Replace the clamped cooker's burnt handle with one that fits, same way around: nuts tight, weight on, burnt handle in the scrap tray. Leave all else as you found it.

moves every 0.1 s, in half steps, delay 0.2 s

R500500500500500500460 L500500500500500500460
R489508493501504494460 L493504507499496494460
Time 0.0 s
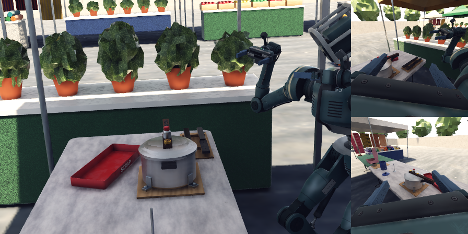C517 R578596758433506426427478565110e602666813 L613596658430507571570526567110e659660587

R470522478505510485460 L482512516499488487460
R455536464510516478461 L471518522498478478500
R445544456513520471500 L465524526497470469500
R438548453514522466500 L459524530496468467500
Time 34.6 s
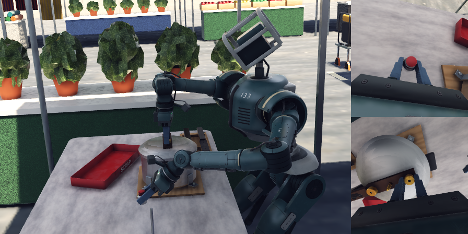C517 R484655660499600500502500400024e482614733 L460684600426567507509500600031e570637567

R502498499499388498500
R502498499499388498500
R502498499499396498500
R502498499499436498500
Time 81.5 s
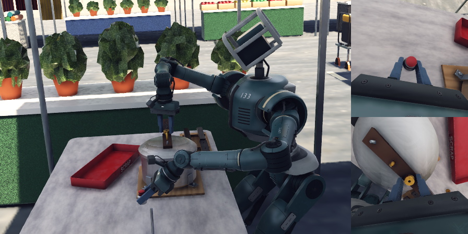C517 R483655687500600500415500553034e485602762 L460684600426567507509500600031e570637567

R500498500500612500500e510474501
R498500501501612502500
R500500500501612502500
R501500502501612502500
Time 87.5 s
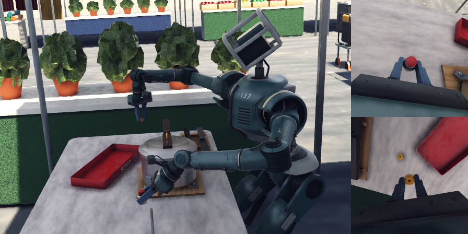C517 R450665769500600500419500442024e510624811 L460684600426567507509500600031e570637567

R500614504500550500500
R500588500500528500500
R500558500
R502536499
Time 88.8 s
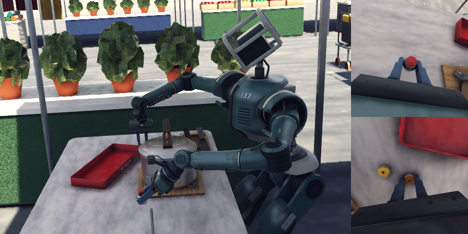C517 R449700772500600500400500490029e511631812 L460684600426567507509500600031e570637567

hold
hold
R500488500
R500468500
R500438500498502501512
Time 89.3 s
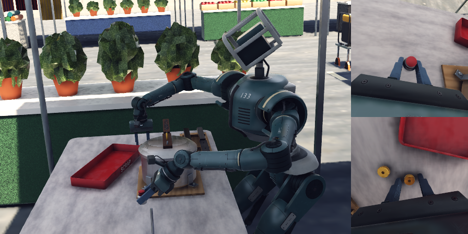C517 R449701772500600500400500490042e511631812 L460684600426567507509500600031e570637567

R501408497493502500500
R504388491487502498500e510476505
R506384482485500498500
R512386469482502497500
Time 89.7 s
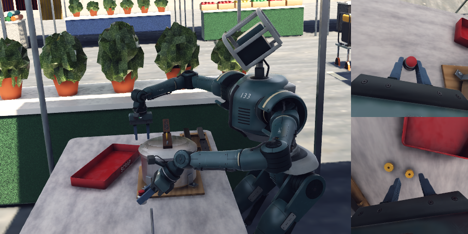C517 R449688772500600497400500491051e512629813 L460684600426567507509500600031e570637567

R519392455480502498500
R526402439480502498500
R535416422480502498500
R541432409480502498500
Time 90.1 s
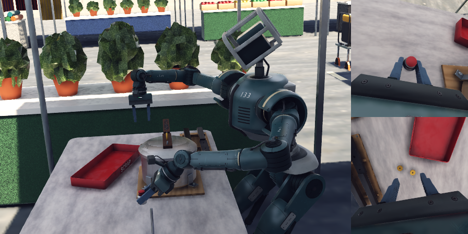C517 R452664765501599484400500492054e513625813 L460685600426567507509500600031e570636567

R546450399480500498500e488482488
R549466392479500496500
R551480391480502498500
R551490389480502498500
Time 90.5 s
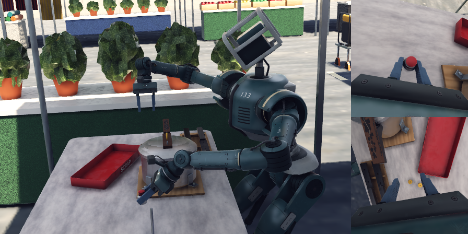C517 R460648746501595470400499493054e511621811 L460685600426567507509500600031e570637567

R553496388480502498500
R552500386479502496500
R550500387477502497500e472492473
R546498399480502498500e472488470
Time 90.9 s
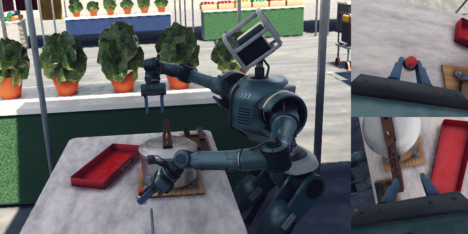C517 R471645723502590457400500494054e506620807 L460684600426567507509500600031e570637567

R539498418484502501500
R524500443488500500500
R510500475
hold
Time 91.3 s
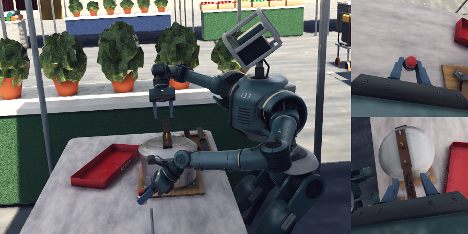C517 R481645701502583445400500496054e500618801 L460685600426567507509500600031e570637567

R500500500
hold
R500510500500500500490
R500530500
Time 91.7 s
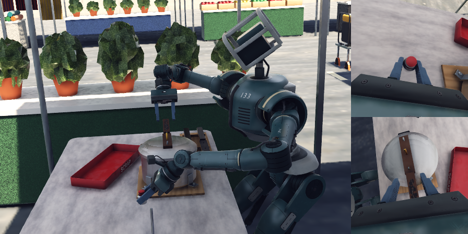C517 R482645698503582443400500495054e499618800 L460684600426567507509500600031e570637567

R498546501
R498552501
R500548500
R502536499
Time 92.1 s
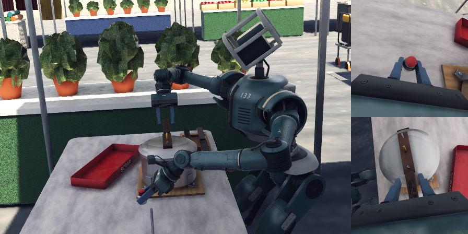C517 R482649698503582443400500495044e499620800 L460684600426567507509500600031e570637567

R501522502
hold
hold
hold
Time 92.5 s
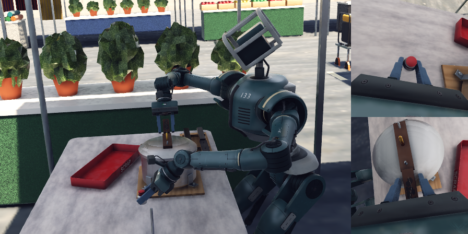C517 R482658697503582443400500495044e499623801 L460684600426567507509500600031e570637567

R500498500500500500460
R500500500500500500460
R500500500500500500460
R500500500500500500465
hold
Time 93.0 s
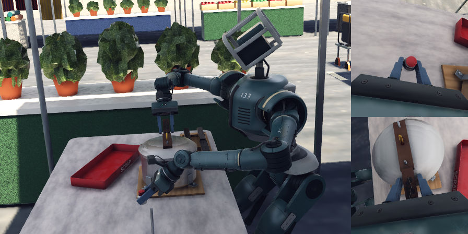C517 R482658698503582443400500495035e499623801 L460684600426567507509500600031e570637567

hold
R500492500
R500476500
R500458500
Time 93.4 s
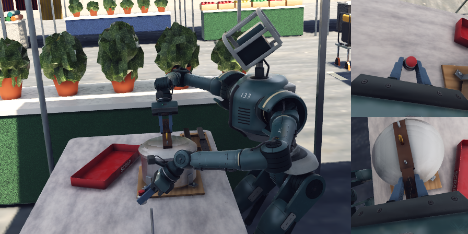C517 R482658698503582443400500495027e499623801 L460684600426567507509500600031e570637567

R500446500
R487444501500502500500e498474492
R462448507500506500500
R429462515498510501500
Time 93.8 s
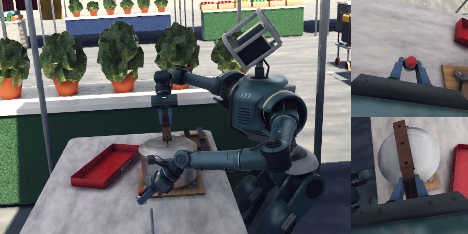C517 R482649698503582443400500495027e499621800 L460684600426567507509500600031e570637567

R400484521498512501500
R384498525500514500500
R377502526500514500500
R377506526501514502500
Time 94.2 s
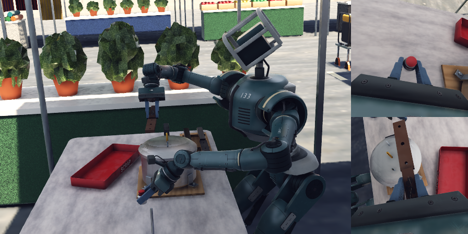C517 R468643701499582442400500501027e498618798 L460684600426567507509500600031e570637567

R380518527501514502500
R384534525501514502500e477506467
R391552525498514501500e477510467
R405572521498516501500
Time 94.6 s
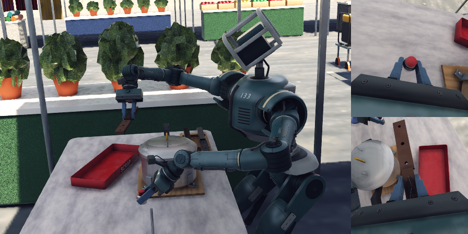C517 R439645707493582443401501513027e493619792 L460684600426567507509500600031e570637567

R422594518501516502500
R444608511501514502500
R465616508501514502500
R482612504501514502500
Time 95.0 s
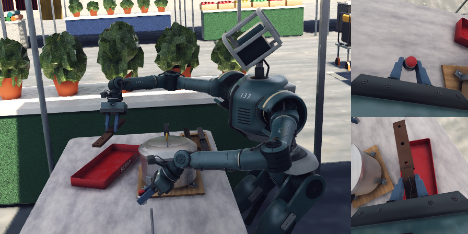C517 R422659711488582444402501522027e488624786 L460685600426567507509500600031e570637567

R492594502500512500500
R498562501
R501526502
hold
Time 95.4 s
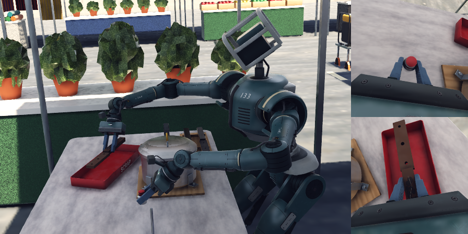C517 R416684713482582446405501532027e488633785 L460685600426567507509500600031e570637567

hold
hold
R500520500
R502544499
R502558499
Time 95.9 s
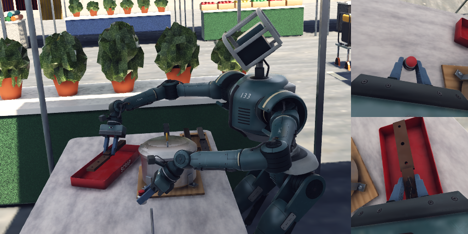C517 R416686713482582446405500532027e488634785 L460684600426567507509500600031e570637567

R502554499
R502540499
R500524500
R500510500
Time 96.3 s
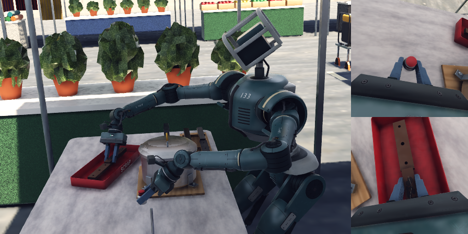C517 R416696713482582446405500532027e488639783 L460685600426567507509500600031e570637567

hold
R501504502500502500500
hold
R501504502500500500500
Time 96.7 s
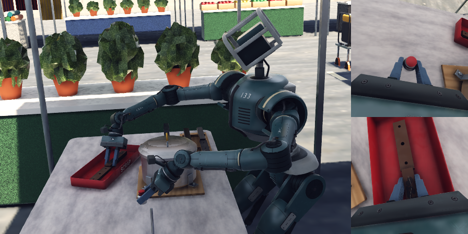C517 R416699712482582446405500532027e488640783 L460684600426567507509500600031e570637567

R500500500
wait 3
R500500500500500500512
hold
hold
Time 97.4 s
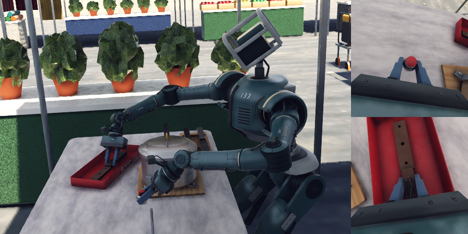C517 R416699712481582446405500532027e488640783 L460685600426567507509500600031e570637567

hold
hold
R500482500
R501460502
R501434502500498500500
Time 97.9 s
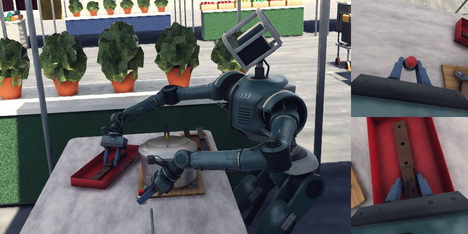C517 R416699712481582446405500532039e488640783 L460684600426567507509500600031e570637567

R505420504500494500513
R523416514500492500500
R547424530500490500500
R570448546500488500500
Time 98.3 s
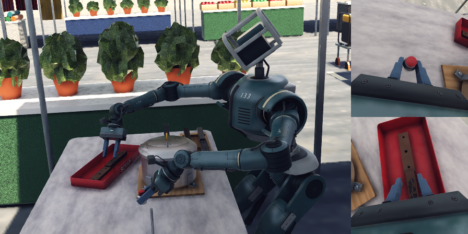C517 R417689713482582446405500531039e488635785 L460684600426567507509500600031e570637567

R589474558499488498500
R598490564499488498500
R602494566499488498500
R604496565499488498500
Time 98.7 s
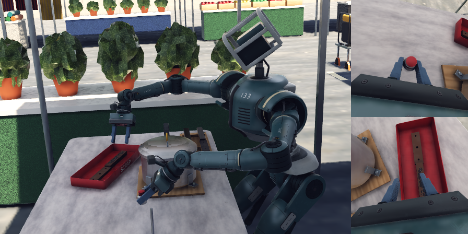C517 R431675722486582444403499523052e497631799 L460685600426567507509500600031e570637567

R604496565502488499500
R602496566502488499500
R602494566499486498500
R602494566499486498500
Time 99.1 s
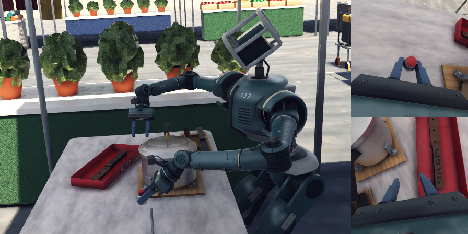C517 R453674736491582444401499515052e515630815 L460685600426567507509500600031e570637567

R602496566499488498500e610492538
R602496566499488498500e614496529
R602496566499488498500e620500520
R604498565500488500500e622498507
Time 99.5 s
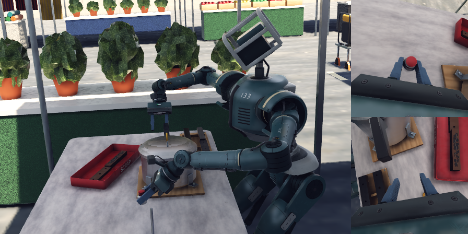C517 R472673748495582443400499507052e538628825 L460685600426567507509500600031e570637567

R602504566502488499500e621500498
R588506559501488497500
R570508546499490498500
R543506528
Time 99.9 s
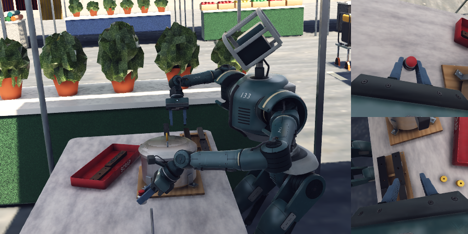C517 R497672764500582443400499498052e564628826 L460684600426567507509500600031e570637567

R516502511
hold
hold
R498522501500500500494
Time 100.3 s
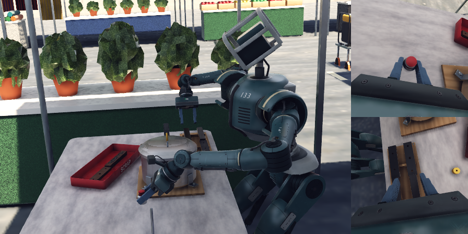C517 R507673770503582443400499494052e576627824 L460684600426567507509500600031e570636567

R496544500500502500500
R494562501
R494568501500504500500e488504503
R494564501e486510504
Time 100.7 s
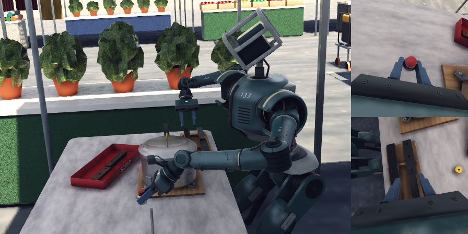C517 R506678770503582443400500494046e576627825 L460685600426567507509500600031e570636567

R497556502
R498542501
R500528500
R501514502
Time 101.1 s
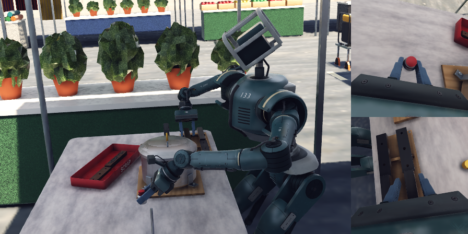C517 R505692770502582442400500496046e572628825 L460684600426567507509500600031e570636567

hold
R500500500
hold
hold
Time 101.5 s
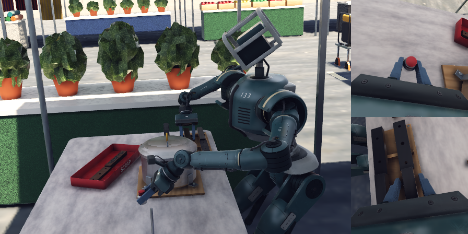C517 R505696770502582443400500496046e571628825 L460685600426567507509500600031e570636567

hold
R500500500500502500460
R500500500500502500460
R502500499500500500460
R500500500500500500464
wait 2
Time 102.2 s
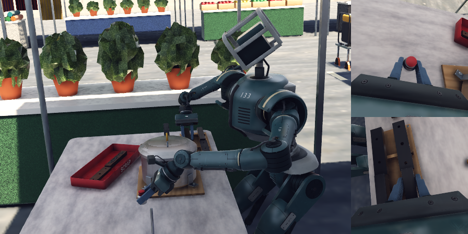C517 R505696770502582443400500497028e571628825 L460684600426567507509500600031e570636567

R500490500
R500472500
R499446491
R496420479
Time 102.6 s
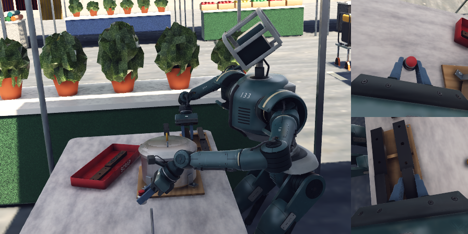C517 R505695770502582443400500497027e572628825 L460685600426567507509500600031e570636567

R494404464e492504502 Le502500499
R492396453e477510505
R490396445e459508509
R490398438e440502509
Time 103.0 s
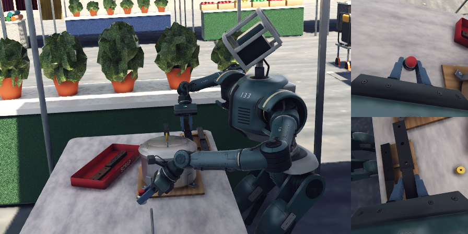C517 R504679766502582443400500497027e573627825 L460684600426567507509500600031e570637567

R488408427e418502508
R486416417
R484432404
R483448396500498500500
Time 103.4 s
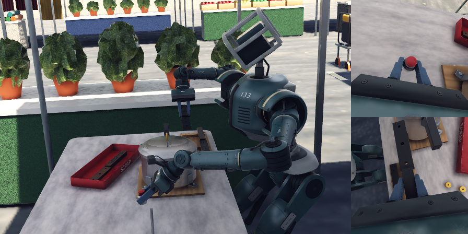C517 R502657753502582443400500497027e560628827 L460685600426567507509500600031e570636567

R481464389
R480478383
R481490380
R481498380
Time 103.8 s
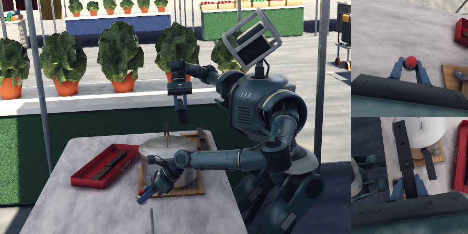C517 R498646731503583444400500495027e532626823 L460684600426567507509500600031e570636567

R481500392
R485502411
R489502441
R494500475
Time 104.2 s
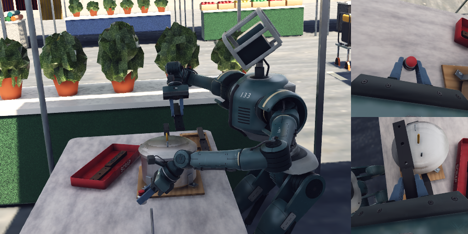C517 R495644708503582443400500495027e504625806 L460684600426567507509500600031e570636567

hold
hold
hold
hold
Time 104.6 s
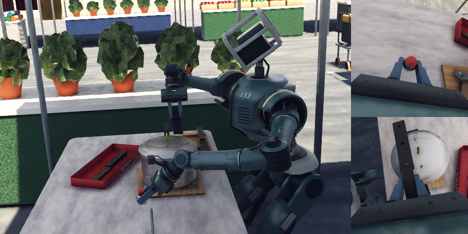C517 R493644698503582443400500496027e498625800 L460684600426567507509500600031e570636567

R483504499
R466508498
R454512498
R454512498e496500493
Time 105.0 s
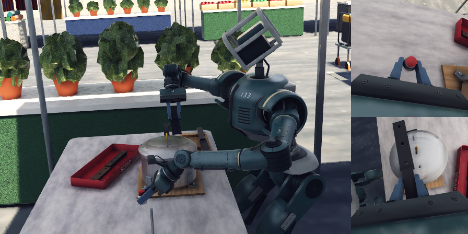C517 R492644698502582443400500496027e498625799 L460684600426567507509500600031e570636567

R468512498498502501500
R485512498
hold
hold
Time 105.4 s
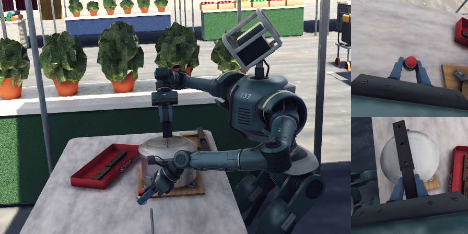C517 R482648697502582443400500496027e497626798 L460685600426567507509500600031e570637567

hold
R501500502
R500504500
R500508500
R500510500
